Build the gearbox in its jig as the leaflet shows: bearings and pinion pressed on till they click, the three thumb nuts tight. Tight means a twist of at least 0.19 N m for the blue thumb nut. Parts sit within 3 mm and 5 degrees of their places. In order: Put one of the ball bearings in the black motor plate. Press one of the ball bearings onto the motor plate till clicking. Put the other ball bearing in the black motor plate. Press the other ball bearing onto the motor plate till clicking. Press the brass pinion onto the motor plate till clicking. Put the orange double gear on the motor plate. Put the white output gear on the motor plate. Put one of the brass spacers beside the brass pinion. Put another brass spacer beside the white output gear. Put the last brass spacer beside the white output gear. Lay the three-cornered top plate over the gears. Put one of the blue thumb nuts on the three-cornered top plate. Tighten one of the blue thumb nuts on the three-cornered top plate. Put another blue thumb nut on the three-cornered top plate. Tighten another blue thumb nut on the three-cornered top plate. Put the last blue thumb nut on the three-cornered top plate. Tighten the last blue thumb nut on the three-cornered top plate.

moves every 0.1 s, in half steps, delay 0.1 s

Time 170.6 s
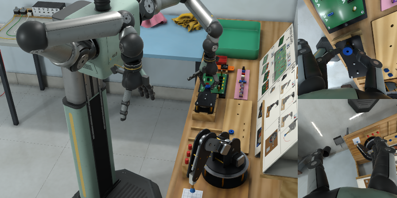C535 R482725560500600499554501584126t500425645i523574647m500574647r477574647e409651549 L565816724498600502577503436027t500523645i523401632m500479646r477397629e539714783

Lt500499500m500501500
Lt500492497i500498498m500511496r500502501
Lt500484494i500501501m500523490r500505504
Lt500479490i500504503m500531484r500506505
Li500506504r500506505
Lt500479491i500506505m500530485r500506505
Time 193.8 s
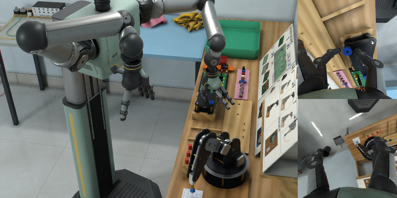C535 R482725560500600499554501584126t500425645i523574647m500574647r477574647e409651549 L566815688503600499420503560031t500525645i523397629m500476646r477398630e561714756

L498498500t500496500m500504500
Lt500501500m500499500
Lt500494498i500502502m500508497r500501501
Lt500488496i500506505m500518493r500504504
Lt500484494m500524490r500506505
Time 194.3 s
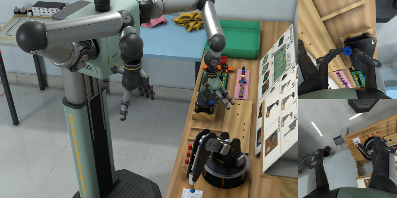C535 R482725560500600499554501584126t500425645i523574647m500574647r477574647e409651549 L566815688503600499420503560022t500521645i523398629m500482646r477398630e561714756

Li500506505m500522490r500507506
Lt500484494i500506505m500522490r500506505
Li500507505r500506505
L498498500500508500500i500507505r500506504
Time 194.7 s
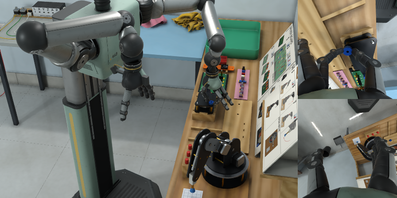C535 R482725560500600499554501584126t500425645i523574647m500574647r477574647e409651549 L566815688503600499420503560018t500520644i523404635m500484646r477404635e561714756

L498498500500546500500i500507504r500505503
L498498500500586498500i500507504r500503502
L498498502500606498500i500506504r500505503
L498498502500610498500i500507503r500505503e502490500
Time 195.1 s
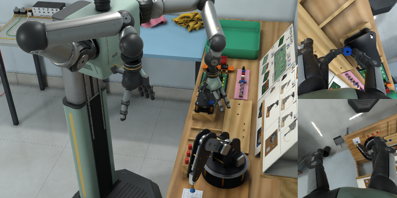C535 R482725560500600499554501584126t500425645i523574647m500574647r477574647e409651549 L566815688502600498453503588018t500519644i523414641m500484646r477411640e560714757

L498498502500608498500
L498498500500608498500t500485494i500502501r500503501
L500498502500610498500i500503501r500502501
L500498502500608498500r500503501e505490491
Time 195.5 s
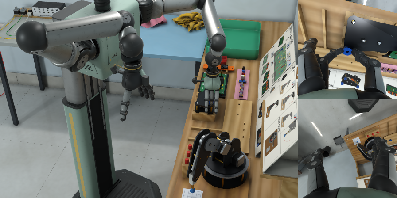C535 R482725560500600499554501584126t500425645i523574647m500574647r477574647e409651549 L566815688500600497523502597018t500519644i523420644m500483646r477416643e561712757

L498498500500608498500r500504502
L498498500500608500500
L498498500500610500500
L500498500500610498500r500502501e507490489
